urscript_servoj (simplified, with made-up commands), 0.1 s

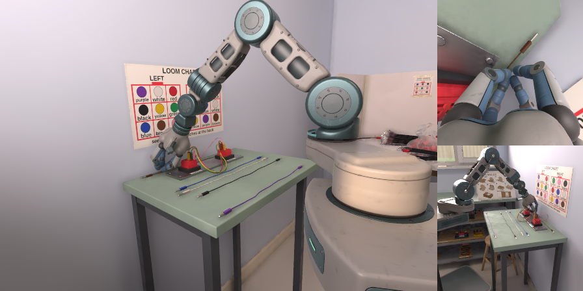R joints 76 -60 36 104 2 7 18, 619 -316 873, 53 -18 -83, 67 -51 54, 1, tips 0 -9 159, 21 0 158, 0 10 160, -12 0 160. Torso joints 579. Base. Camera 239 434 1120, 22 -95 -22, -98 -22 -4
servoj([1.3272, -1.0557, 0.6217, 1.8075, 0.0294, 0.1211, 0.3159])
rq_move(254)
set_thumb([0.000, -0.009, 0.159])
set_index([0.021, 0.000, 0.158])
set_middle([0.000, 0.010, 0.160])
set_ring([-0.012, 0.000, 0.160])
set_torso([0.579])
set_base([0.000, 0.000, 0.0000])

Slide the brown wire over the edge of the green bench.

servoj([1.2865, -1.0686, 0.6239, 1.8078, 0.0583, 0.1217, 0.3552])
rq_move(255)
set_thumb([0.000, -0.002, 0.157])
set_index([0.016, 0.000, 0.158])
set_middle([0.000, 0.002, 0.158])
set_ring([-0.002, 0.000, 0.157])
set_base([0.000, 0.000, -0.0001])
